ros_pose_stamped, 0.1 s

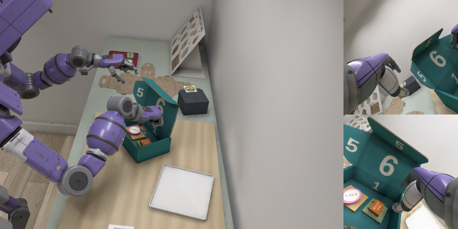R 611 -119 144, 27 9 -96, 95 13 28, 37, tips 15 11 124, 15 83 125, 6 43 74, -10 40 66. L 603 158 214, 64 -18 -75, -71 23 -66, 37, tips 15 -11 124, 15 -83 125, 6 -43 74, -10 -40 66. Base. Camera 129 -1167 1038, 38 72 -58, 91 -40 10
right_pose: {position: {x: 0.6109, y: -0.1187, z: 0.1438}, orientation: {x: 0.649, y: 0.748, z: 0.122, w: 0.074}}
right_gripper: {position: 0.0370}
right_thumb: {thumb_x: 0.0150, thumb_y: 0.0110, thumb_z: 0.1242}
right_index: {index_x: 0.0149, index_y: 0.0826, index_z: 0.1254}
right_middle: {middle_x: 0.0064, middle_y: 0.0434, middle_z: 0.0738}
right_ring: {ring_x: -0.0099, ring_y: 0.0400, ring_z: 0.0657}
left_pose: {position: {x: 0.6034, y: 0.1584, z: 0.2136}, orientation: {x: -0.554, y: 0.754, z: -0.278, w: 0.218}}
left_gripper: {position: 0.0372}
left_thumb: {thumb_x: 0.0151, thumb_y: -0.0110, thumb_z: 0.1245}
left_index: {index_x: 0.0145, index_y: -0.0829, index_z: 0.1250}
left_middle: {middle_x: 0.0058, middle_y: -0.0435, middle_z: 0.0742}
left_ring: {ring_x: -0.0101, ring_y: -0.0403, ring_z: 0.0660}
base: {forward: 0.0000, left: 0.0000, turn_left: 0.000}

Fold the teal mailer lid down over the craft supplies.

right_pose: {position: {x: 0.6180, y: -0.1374, z: 0.1757}, orientation: {x: 0.612, y: 0.760, z: 0.187, w: 0.115}}
right_gripper: {position: 0.0371}
right_thumb: {thumb_x: 0.0150, thumb_y: 0.0103, thumb_z: 0.1242}
right_index: {index_x: 0.0149, index_y: 0.0828, index_z: 0.1254}
right_middle: {middle_x: 0.0064, middle_y: 0.0442, middle_z: 0.0731}
right_ring: {ring_x: -0.0104, ring_y: 0.0402, ring_z: 0.0650}
left_pose: {position: {x: 0.6086, y: 0.1534, z: 0.2202}, orientation: {x: -0.571, y: 0.729, z: -0.290, w: 0.241}}
left_thumb: {thumb_x: 0.0150, thumb_y: -0.0117, thumb_z: 0.1241}
left_index: {index_x: 0.0145, index_y: -0.0831, index_z: 0.1250}
left_middle: {middle_x: 0.0058, middle_y: -0.0435, middle_z: 0.0743}
left_ring: {ring_x: -0.0102, ring_y: -0.0397, ring_z: 0.0663}
base: {forward: -0.0001, left: 0.0001, turn_left: 0.000}
